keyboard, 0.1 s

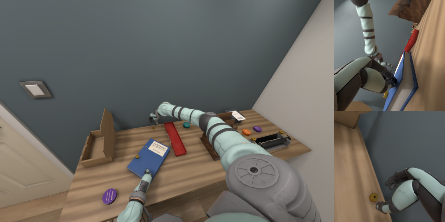R -69 582 603, 1 100 0, -74 1 67, 40, tips 13 13 104, 20 66 106, 6 66 105. L -71 605 251, -14 72 68, -40 59 -70, 0, tips 10 -39 103, 18 -41 105, 3 -42 106. Base. Camera 645, 3 61 79, 100 -5 0

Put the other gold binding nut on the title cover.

-
